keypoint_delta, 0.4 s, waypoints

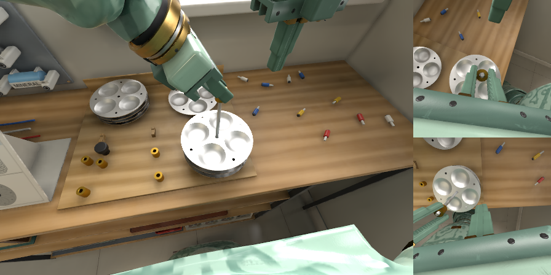R 116 165 260, 0 100 0, 94 0 34, 0. L 26 198 228, 57 79 21, 34 1 -94, 19. Base. Camera 438, 0 84 55, 100 0 0

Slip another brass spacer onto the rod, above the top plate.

R500501501496500498504500501 L499579501498499508505499490 B500500500
